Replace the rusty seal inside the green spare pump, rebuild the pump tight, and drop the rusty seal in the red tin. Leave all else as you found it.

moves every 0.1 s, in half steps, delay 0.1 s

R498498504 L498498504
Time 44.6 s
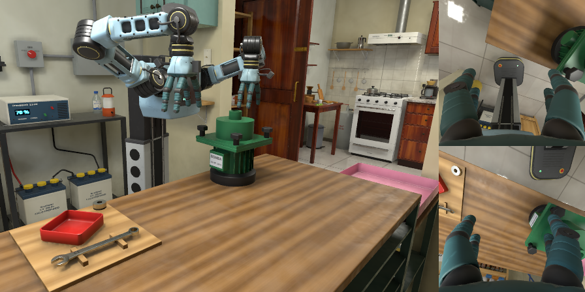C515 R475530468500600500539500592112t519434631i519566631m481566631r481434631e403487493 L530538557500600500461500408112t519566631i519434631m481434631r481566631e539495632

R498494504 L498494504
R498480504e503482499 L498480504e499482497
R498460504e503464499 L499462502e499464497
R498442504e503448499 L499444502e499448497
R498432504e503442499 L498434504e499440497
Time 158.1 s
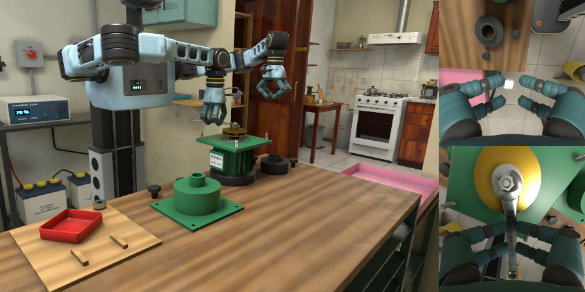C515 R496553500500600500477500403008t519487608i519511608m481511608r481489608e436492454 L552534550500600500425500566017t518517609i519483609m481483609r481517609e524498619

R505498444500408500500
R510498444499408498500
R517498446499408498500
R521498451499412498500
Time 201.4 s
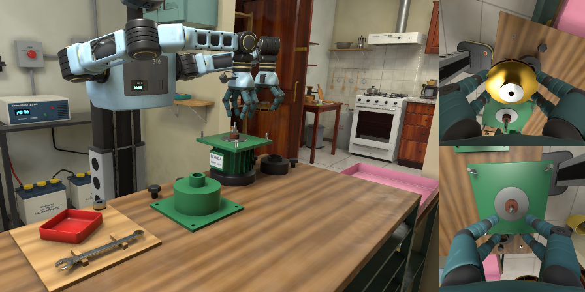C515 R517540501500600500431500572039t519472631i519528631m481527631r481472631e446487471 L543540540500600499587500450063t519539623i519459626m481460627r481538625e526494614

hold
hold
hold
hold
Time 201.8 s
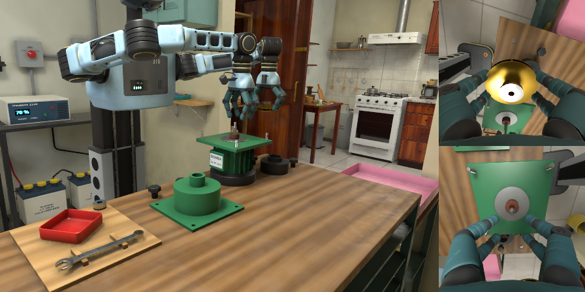C515 R517541501500600500431500572039t519472631i519528631m481527631r481472631e446487471 L545540542500600500587500450063t519539623i519459626m481460627r481538625e525495615

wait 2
R493498498 L494496500
L493496498
R493498498
hold
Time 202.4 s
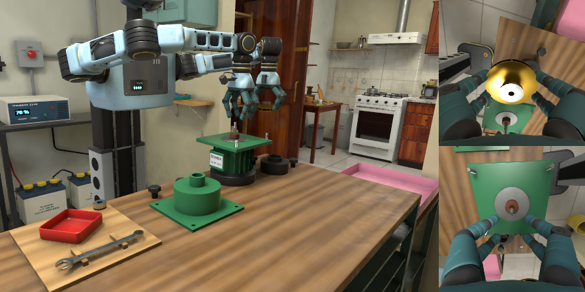C515 R517541501500600500431500572039t519472631i519528631m481527631r481472631e446487471 L545540542500600500587500450063t519539623i519459626m481460627r481538625e525495615

hold
hold
R494516500
R493536498
R493558498
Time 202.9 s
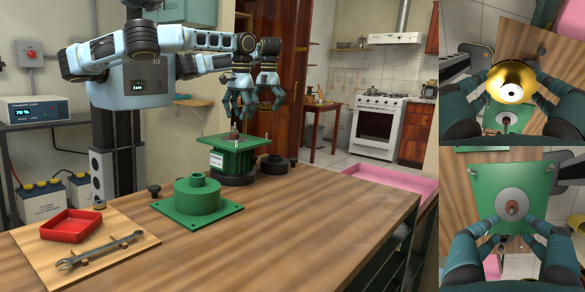C515 R517541500500600500431500572039t519472631i519528631m481527631r481472631e446487471 L545540542500600500587500450063t519539623i519459626m481460627r481538625e525495615

R495570497
R496570498
R496562498500500500500
R496542501
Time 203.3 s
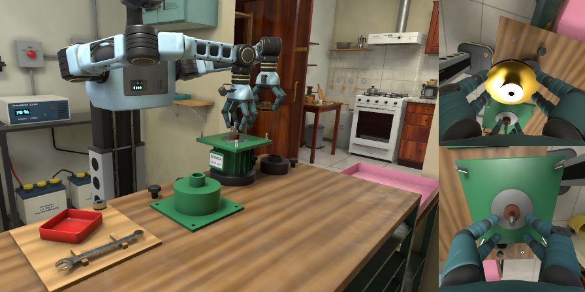C515 R517551500500600500431500572039t519472631i519528631m481527631r481472631e446491469 L545540542500600500587500450063t519539623i519459626m481460627r481538625e525495615

hold
hold
hold
hold
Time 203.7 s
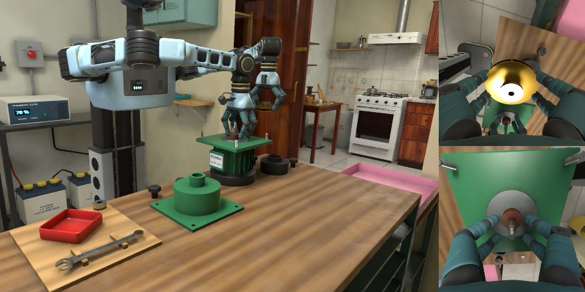C515 R517556500500600500431500572039t519472631i519528631m481527631r481472631e446494469 L545540542500600500587500450063t519539623i519459626m481460627r481538625e525495615

Rt500505500i500495500m500494500r500506500
hold
Rt500505500i500495500
Rt500505500i500495500m500494500r500506500
Rt500505500i500495500m500494500r500506500
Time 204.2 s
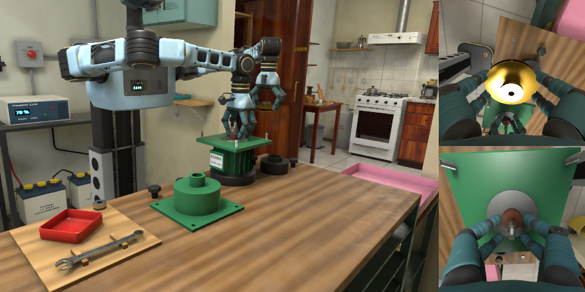C515 R517556500500600500431500572031t519477631i519524631m481522631r481477631e446494469 L545540542500600500587500450063t519539623i519459626m481460627r481538625e525495615

Rt500500499i500499500m500494500r500506500
Rt500499500m500494500r500506500
Rm500494500r500506500
Rm500494500r500506500
